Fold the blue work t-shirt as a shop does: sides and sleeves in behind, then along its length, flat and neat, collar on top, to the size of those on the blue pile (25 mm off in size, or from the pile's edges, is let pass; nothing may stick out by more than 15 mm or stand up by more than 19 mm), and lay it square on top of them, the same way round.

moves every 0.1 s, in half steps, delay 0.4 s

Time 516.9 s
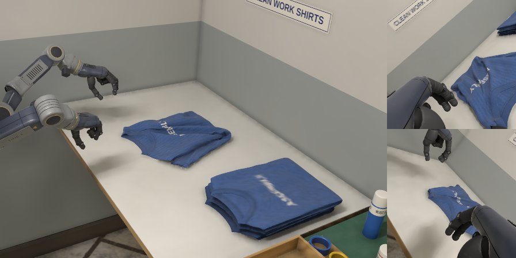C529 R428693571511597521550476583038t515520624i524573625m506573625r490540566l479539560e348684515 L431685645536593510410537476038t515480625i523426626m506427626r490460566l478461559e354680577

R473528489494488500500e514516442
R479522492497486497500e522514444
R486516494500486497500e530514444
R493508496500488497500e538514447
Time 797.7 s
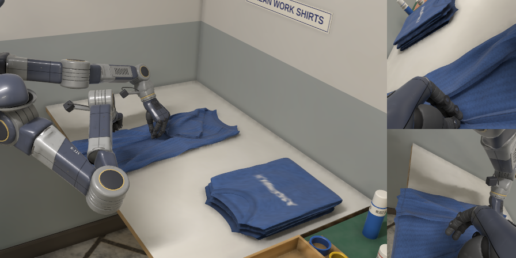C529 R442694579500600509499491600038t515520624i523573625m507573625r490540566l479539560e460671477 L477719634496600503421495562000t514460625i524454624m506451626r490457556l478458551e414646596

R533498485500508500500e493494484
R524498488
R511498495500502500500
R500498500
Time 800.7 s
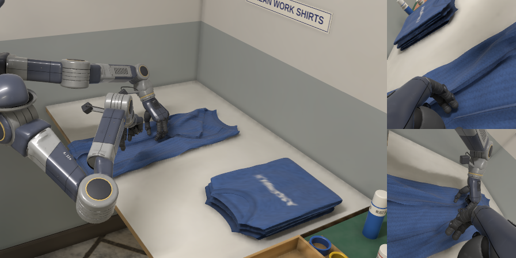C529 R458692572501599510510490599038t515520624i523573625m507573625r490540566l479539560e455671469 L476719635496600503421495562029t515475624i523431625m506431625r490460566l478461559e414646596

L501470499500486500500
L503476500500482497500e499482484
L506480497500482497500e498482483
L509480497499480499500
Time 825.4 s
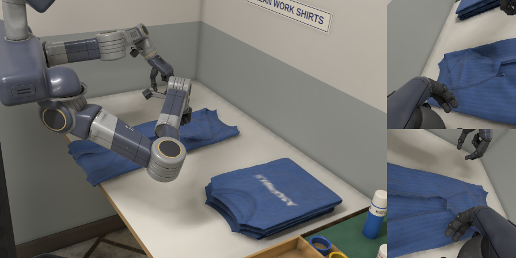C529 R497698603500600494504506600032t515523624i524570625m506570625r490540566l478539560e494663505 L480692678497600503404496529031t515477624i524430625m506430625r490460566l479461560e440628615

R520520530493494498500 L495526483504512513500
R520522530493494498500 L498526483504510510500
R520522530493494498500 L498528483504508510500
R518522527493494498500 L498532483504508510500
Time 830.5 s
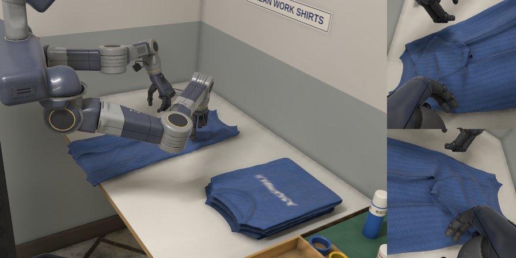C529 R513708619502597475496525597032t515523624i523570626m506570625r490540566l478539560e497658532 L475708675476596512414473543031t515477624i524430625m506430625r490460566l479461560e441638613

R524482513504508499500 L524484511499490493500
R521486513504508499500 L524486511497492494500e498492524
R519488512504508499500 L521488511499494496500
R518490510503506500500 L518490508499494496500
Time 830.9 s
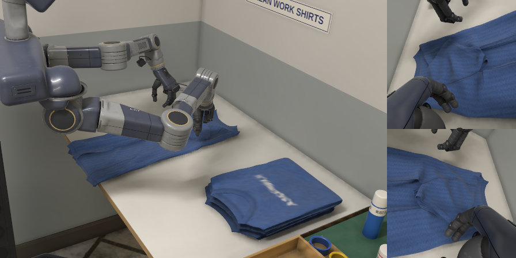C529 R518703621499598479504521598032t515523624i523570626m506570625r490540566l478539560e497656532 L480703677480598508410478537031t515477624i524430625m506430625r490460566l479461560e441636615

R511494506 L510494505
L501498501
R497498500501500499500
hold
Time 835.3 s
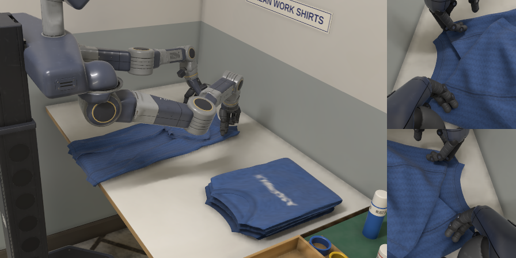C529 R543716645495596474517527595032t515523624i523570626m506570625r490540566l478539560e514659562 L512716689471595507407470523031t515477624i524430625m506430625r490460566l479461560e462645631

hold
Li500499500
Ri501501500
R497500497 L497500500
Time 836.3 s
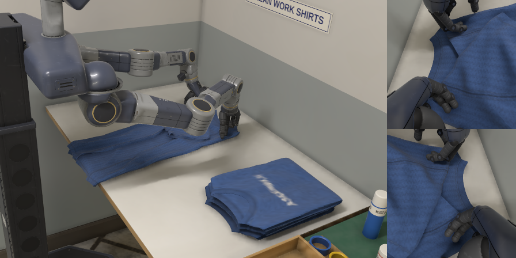C529 R543719645495596473517527595031t515523624i524570625m506570625r490540566l478539560e513660563 L512719689470595507408469523031t515477624i524431625m506430625r490460566l479461560e462646632

R500500494 L493502507
R500502494 L493502507
R502502496i499500500 L493502507
R502500496 L493502510i500500499m500501499
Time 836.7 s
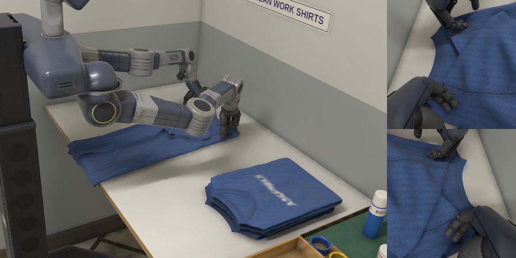C529 R543719645495596473517527595032t515523624i524570625m506570625r490540566l478539560e513661562 L511719690470595507408470523032t515477624i524430626m506430626r490460566l479461560e462646633

R502500493 L493502510
L493502507
R502500496i500499500 L493500507
R502500496 L493500507i500501500
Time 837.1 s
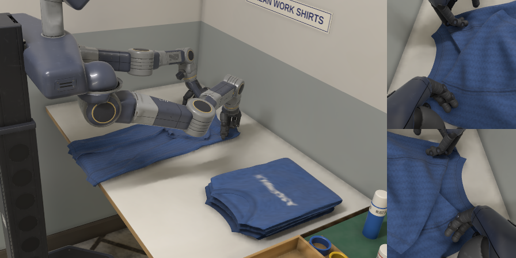C529 R544719644495596473517527595032t515523624i524570625m506570625r490540566l478539560e513661562 L510719691471595507408470523032t515477624i524429626m506429626r490460566l479461560e462647634

R502500496 L493500507
R500500494 L494500505i500501501m500500501
R500500494e500494500 L496500507
R500500494 L494498505m500499501
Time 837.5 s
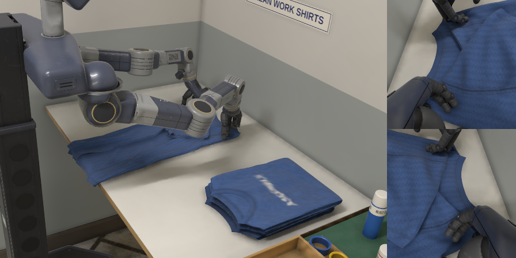C529 R545719643495596473517527595032t515523624i524570625m506570625r490540566l478539560e513661561 L509719693470595507408470523031t515477624i524429625m506430625r490460566l479461560e462647635

R500492497 L496492504
R499482499 L497484500
R499474499 L497476500
R497470500 L497472497
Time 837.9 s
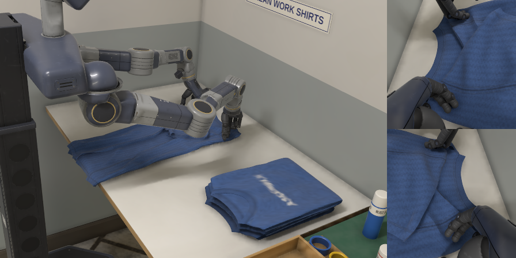C529 R545719642495596473517527595032t515523624i524570625m506570625r490540566l478539560e514660561 L509719694470595507408469523031t515477624i524430626m506430625r490460566l479461560e462647636

R496468498 L499470499m500500499
R496468498501500499500 L499468499
R497468497506502497500 L496468498499498496500
R496468496509502497500 L493470498499496490500
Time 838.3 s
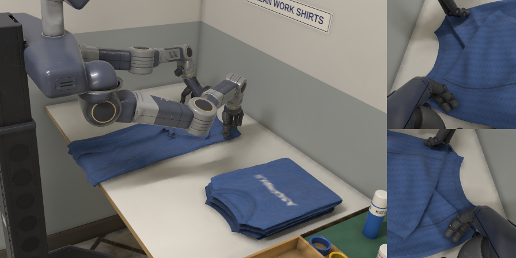C529 R546716642495596473517528595031t515523624i524570625m506570625r490540566l478539560e514659560 L508716695470595507408469523031t515477624i524430626m506430626r490460566l479461560e462645635

R493468490511504498500 L490468498499494487500e502474493
R490466487513504496500e510496461 L486468497498494486500e499470490
R489466483513504496500e510496458 L482468495498494486500e500472486
R486468480511506498500e506500456 L479468495498494486500
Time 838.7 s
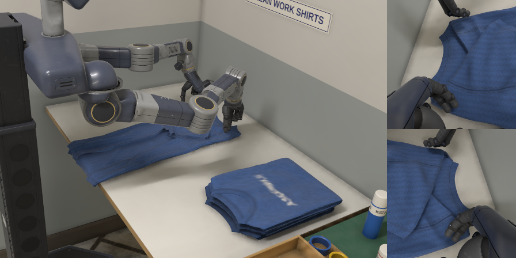C529 R545710642496597475518526595031t515523624i524569625m506570625r490540566l478539560e515657558 L508710695471596507407470523031t515477624i524430626m506430625r490460566l479461560e462642634

R484470477513506499500e504504455 L475470494498496486500
R484472474513504499500 L470470495496496487500
R481472471513504496500 L469472493496494487500
R478474468513504496500 L466474493498494486500
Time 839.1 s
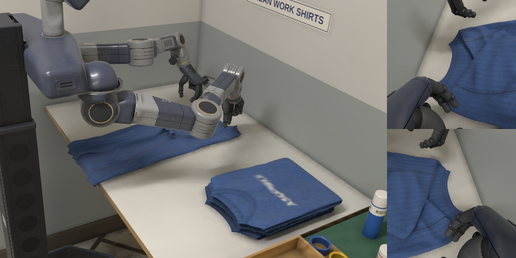C529 R544703640498599484521517596031t515523624i524569625m506570625r490540566l478539560e518656549 L506703694481598505404481518031t515477624i524430626m506430625r490460566l479461560e462636630

R477474467511504498500 L463474493498494486500
R478476465510504499500 L462476492498494489500
R478480468510504499500 L463480493498496489500
R478484468509504497500e491508456 L463482493498496489500e494478497
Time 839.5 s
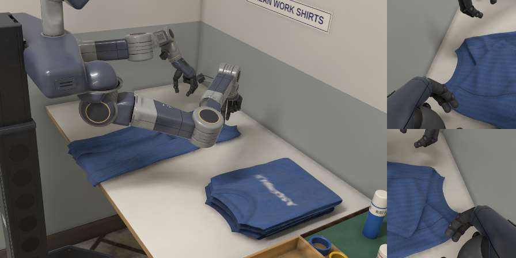C529 R541697635499600493525507597031t515523624i524569625m506570625r490540566l478539560e518657538 L501697693491600502402491515031t515477624i524430626m506430625r490460566l479461560e462630627

R478486468509504497500e490508457 L465484495499496490500
R480486470509502497500e489510459 L466486493497496491500
R482488473507502499500 L469488493497496491500
R484490477504502499500 L473490495499498493500
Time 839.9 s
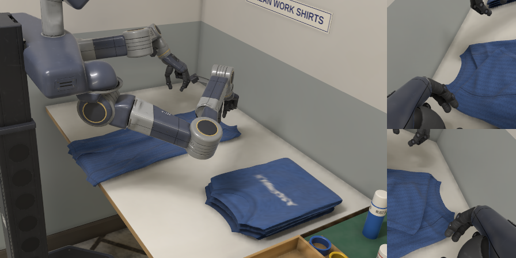C529 R537692628501600502528498596031t515523624i524569625m506570625r490540566l478539560e517660527 L494692691502600501401502511031t515477624i524430626m506430625r490460566l479461560e461625624

R488494487 L483494497
R494498497501500499500
hold
hold
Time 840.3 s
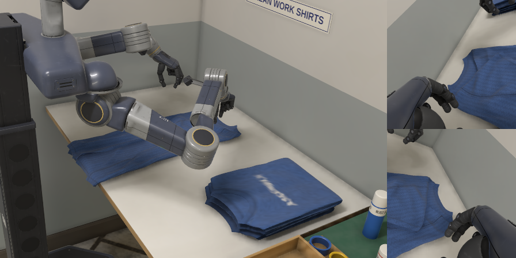C529 R533689621503600509530491595031t515523624i524569625m506570625r490540566l478539560e515662517 L487689689509600500401509508031t515477624i524430626m506430625r490460566l479461560e459621623

L497500500500498500500
hold
hold
L499498501e507526499
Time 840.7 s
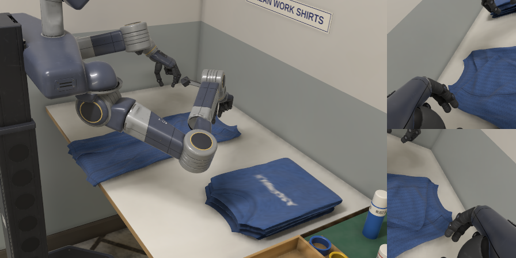C529 R532688620504599510531489595031t515523624i524569625m506570625r490540566l478539560e514662515 L485688689511599499401511508031t515477624i524430626m506430625r490460566l479461560e459621623

Le511544495
Le509538497
hold
hold
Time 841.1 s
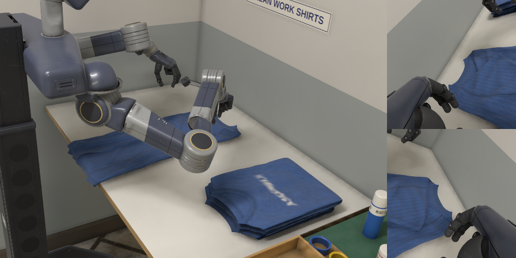C529 R532688620504599510531489595031t515523624i524569625m506570625r490540566l478539560e514662515 L485688689511599500401511507031t515477624i524430626m506430625r490460566l479461560e459621622

hold
B497500500
B488500500
B477500501
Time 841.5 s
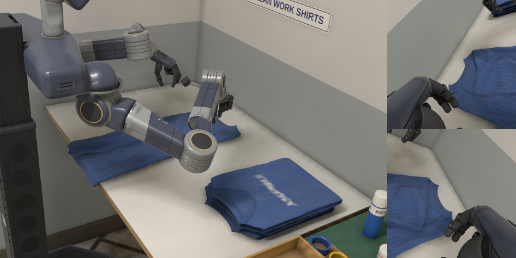C529 R532688620504599510531489595031t515523624i524569625m506570625r490540566l478539560e514663515 L485688689510599500401510507031t515477624i524430626m506430625r490460566l479461560e461627621

R492494494500500500500 B467500501
B458500501
B450501501
B444501501
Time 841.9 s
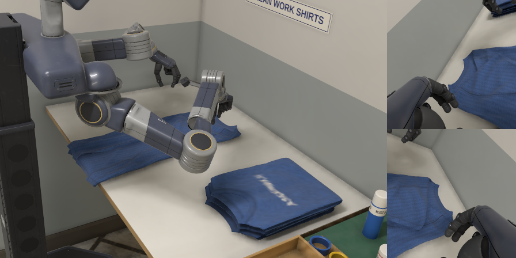C529 R531689619503599510531490595031t515523624i524569625m506570625r490540566l478539560e512662514 L484689689510599499401510507031t515477624i524430626m506430625r490460566l479461560e459627620

B439500501
B435500502
B433500502
B433501502
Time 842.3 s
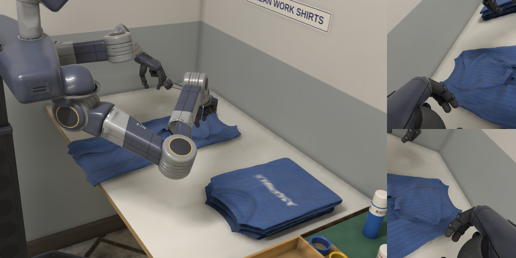C529 R515688609503599510530490595031t515523624i524569625m506570625r490540566l478539560e497662505 L468688679511599500401511507031t515477624i524430626m506430625r490460566l479461560e444627611

B435501501
B439500501
B444500501
B451500502
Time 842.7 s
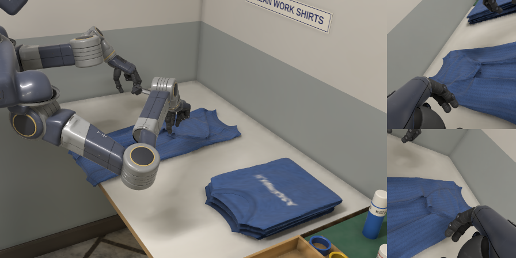C529 R492688595503599510530490595031t515523624i524569625m506570625r490540566l478539560e474662490 L444688664511599500401511506031t515477624i524430626m506430625r490460566l479461560e420627596

B459500501
B467500501
B477501500
B488500500
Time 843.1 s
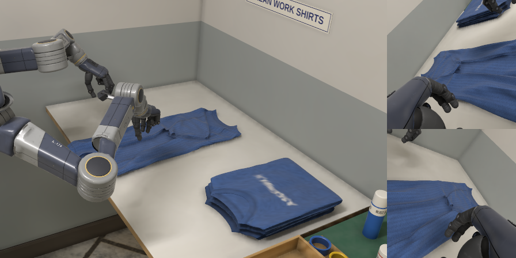C529 R469688581503599510530490595031t515523624i524569625m506570625r490540566l478539560e452662476 L421688650511599500401511506031t515477624i524430626m506430625r490460566l479461560e398627582

hold
hold
hold
hold
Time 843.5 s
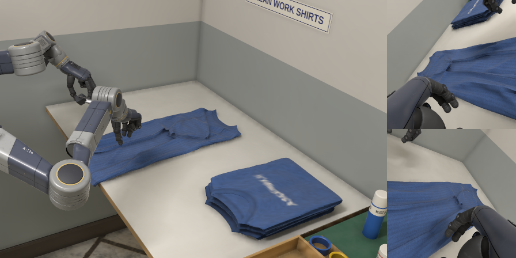C529 R456688573503599510529489595031t515523624i524569625m506570625r490540566l478539560e439663469 L408688641511599500401511505031t515477624i524430626m506430625r490460566l479461560e385627574

hold
hold
hold
R499500501
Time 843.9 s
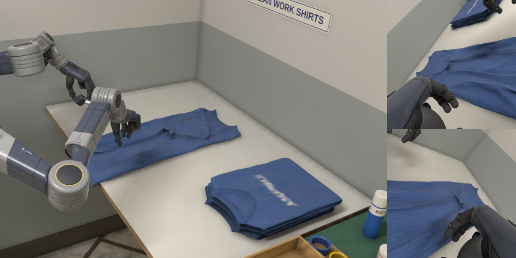C529 R456689573503599510529490595031t515523624i524569625m506570625r490540566l478539560e439663468 L408689642510599500401510505031t515477624i524430626m506430625r490460566l479461560e384627573

hold
hold
R489498491501502499500t500497500i500504500m500503500 L489500488500498497500t500503500i500497499m500497500
R479500484504504499500 L481500480500496494500
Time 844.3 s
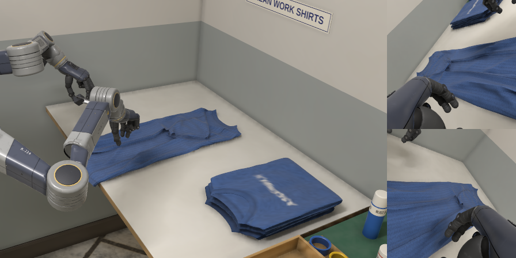C529 R456688572503599510529490595031t515523624i524569625m506570625r490540566l478539560e439662468 L408688641511599500401511505031t515477624i524430626m506430625r490460566l479461560e384627573

R472502479506506497500i500503500 L478500474499496493500i500497500
R470502476507506496500 L477502470499494493500
R467506476507508496500 L475506468500494492500
R465508478509508497500 L476510465500494492500e495494472
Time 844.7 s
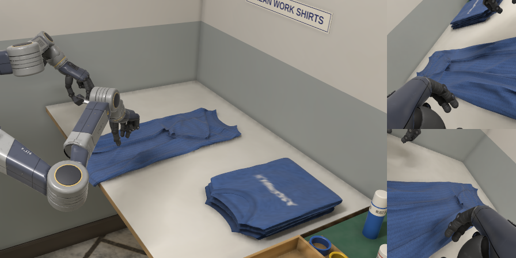C529 R455688572503599510530489595032t515523624i524570625m506571625r490540566l478539560e438663467 L407689640511599500401511505032t515477624i524430626m506429625r490460566l479461560e384627572

R464510476509508497500 L474512464500492492500e494494470
R464514476509508495500 L474514461500492489500e494498470
R464516479509508495500 L477516461500492489500e494502470
R465516481510510496500 L478518463499492490500e494502476
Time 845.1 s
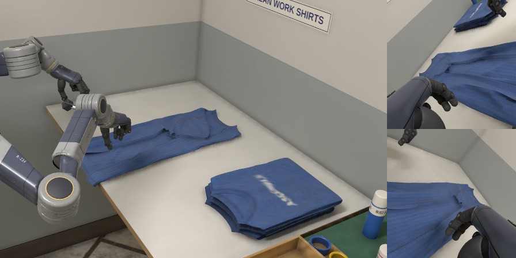C529 R449689567506599515534484592037t515521624i524573625m506573625r490540566l478539560e434667460 L403689634517599500401517501037t515479624i524427626m506427625r490460566l479461560e384627566

R467518482510510496500 L480520464499492490500
R468520483510510496500e457538477 L483520464500492489500
R471522486511508495500 L484522466500494486500
R471524489512506492500 L485526467502494484500
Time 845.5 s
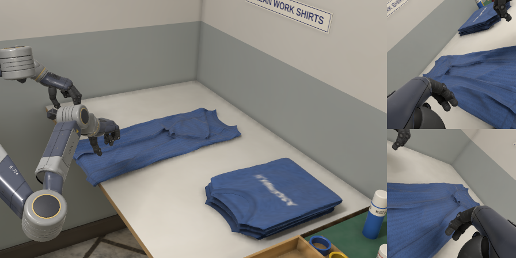C529 R442692562511597522539476589038t515521624i524573625m506573625r490540566l478539560e427675454 L398692626525597502403525495037t515479624i524427626m506427625r490460566l479461560e382626560

R472528491512506492500 L488530467502494484500
R473532492512506492500 L490530469502494484500
R476534495512506492500 L491532470500494486500e502522493
R477532496512506492500 L494534473502494487500e501520499
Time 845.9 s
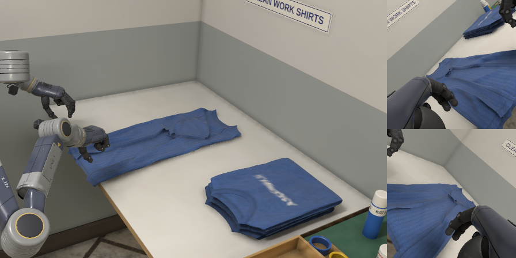C529 R436697558516594529545467583038t515521624i524573625m506573625r490540566l478539560e417684448 L395697618533594504406533489037t515479624i524427626m506427625r490460566l479461560e381627554

R479532498510506493500 L496532476502494487500e500526497
R482530501509504495500e448512486 L496530479500496489500e499536484
R486528500509504495500e462502486 L499528482502496490500e494540479
R487524501507504496500e469502491 L499524484500496492500e495534480
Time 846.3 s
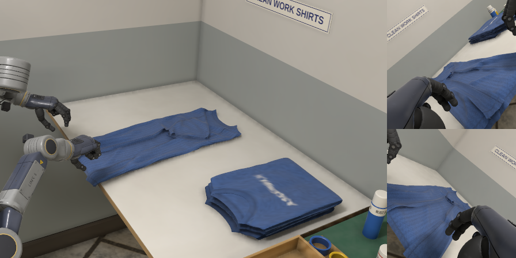C529 R431703557523590537546457577038t515521624i524573625m506573625r490540566l478539560e400695444 L394703611543590507411544485037t515479624i524427626m506427625r490460566l479461560e381632552

R490514501504502499500 L497514491
hold
hold
hold
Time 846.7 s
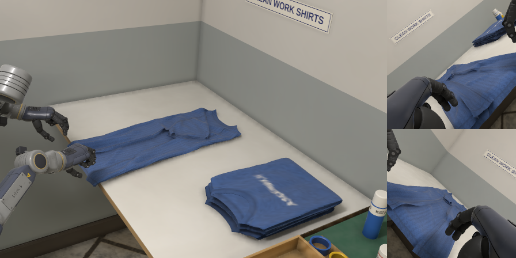C529 R428710557529586543547449572038t515521624i524573625m506573625r490540566l478539560e388698441 L394710606550586511416551483037t515479624i524427626m506427625r490460566l479461560e381639549

R497502500501500499500t500496500i500504500m500504500 L499500501501500499500t500504500i500496500m500496500e499510496
R497504500t500488500i500512500m500512500e502496496 L499504501502500496500t500513500i500487500m500488500e495520489
R499504501503500497500t500482500i500518500m500518500e506494495 L500506500502500496500t500518500i500482500m500482500e495526489
R499506501503500497500e500494494 L500506503502500496500e495526491
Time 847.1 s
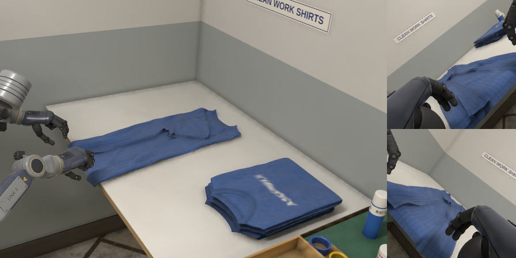C529 R427712557530585544547447570038t515521624i524573625m506573625r490540566l478539560e385698440 L394712605552585511417553482037t515479624i524427626m506427625r490460566l479461560e381642548

R499508501503500497500e496498496 L501506504500500494500m500492500e495528491
R497508503504500496500e494498497 L503508503500500494500e495528491
R500508503506500497500e492500497 L501510501502500493500e493528493
R500508503506500497500e490502498 L501510504502500493500e495528494
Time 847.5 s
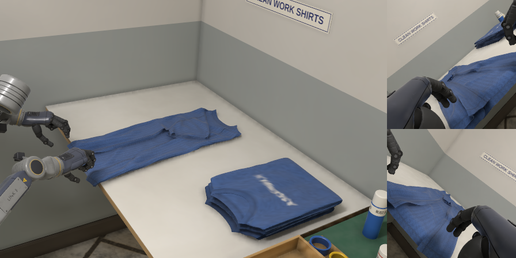C529 R427712557531584545547445570058t514511625i524584626m506584625r490540566l478539560e385698440 L395713605553584512418555482059t515490624i524416626m506416625r490460566l479461560e380645546

R500510503504500496500e487506501 L503510506502500493500e492528494
R501510504506500495500e484506501 L504510504502500493500e492528494
R501510504507500496500e490502501 L504512504502500493500e492526494
R503512503506500497500e497500500 L504512504502500493500e492528494
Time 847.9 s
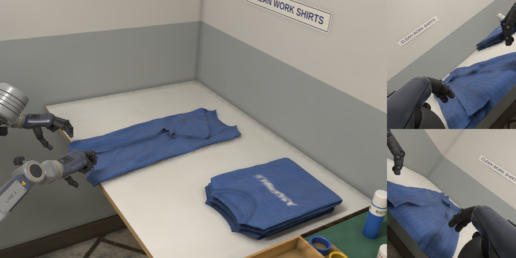C529 R427714558532582548546442568075t514502624i524592625m506592625r490540566l478539560e384697439 L396714606557581512420558483074t515498624i524409626m506408625r490460566l479461560e378651544

R501512504504500496500e501502501 L504512504500500494500e490526495
R503512506504500496500e501502501 L505514506500500494500e490526495
R504514507504500496500e500504506 L507514507502500496500e489526494
R505516509503500497500e498508507 L508516506502500496500e489524494
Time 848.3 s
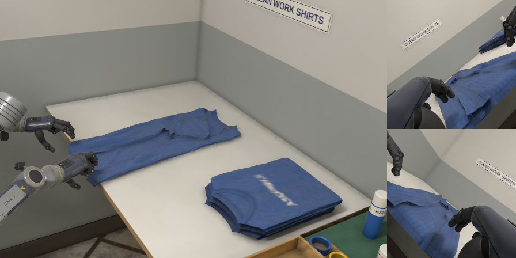C529 R428717559535578552544438565075t514502624i524592625m506592625r490540566l478539560e381698439 L397717607561578513423562484074t515498624i524409626m506408625r490460566l479461560e377657543

R507516507504500499500e498510510 L508516506502500496500e489524494
R508514509504500499500e498508510 L508516506502500496500e489524497
R508514509503500497500e497510511 L508514506500500494500e489522497
R508512509503500497500e495512513 L510512505500500494500e490520495
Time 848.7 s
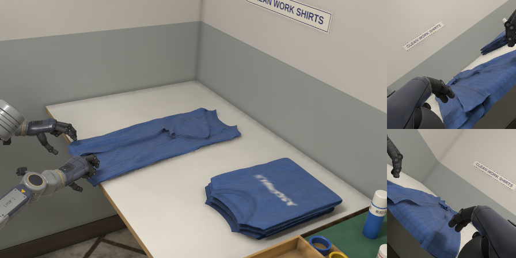C529 R429720560537576554542435563075t514502624i524592625m506592625r490540566l478539560e381698439 L399720608564576513426565484074t515498624i524409626m506408625r490460566l479461560e375663542

R508508509503500497500e495512513 L511508506e493512498
R508504509503500497500e498510513 L511504506502500496500
R510502510e508506512 L510502507
R510500510e520502509 L511502506
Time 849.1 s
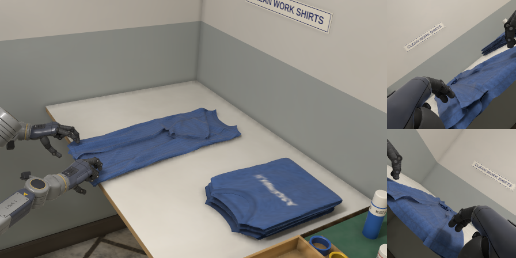C529 R431723562538574556541432561075t514502624i524592625m506592625r490540566l478539560e380700442 L401723609566574514428568485074t515498624i524409626m506408625r490460566l479461560e372669541

R508498512e522500506 L511500506
R508500509e524500505 L511498506
R508500509e524498505 L511498506
R507498510e522498506 L511500506
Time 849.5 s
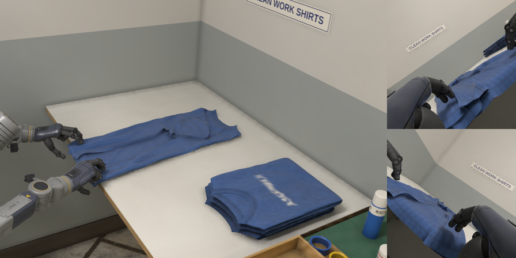C529 R434725564539572557540431560075t514502624i524592625m506592625r490540566l478539560e380702444 L404725611568572514430570485074t515498624i524409626m506408625r490460566l479461560e372671541

R507498510e522498506 L510500505
R507500510e521498508 L510498505
R505500509e515500508 L510498505
R504498507e510502507 L507498504
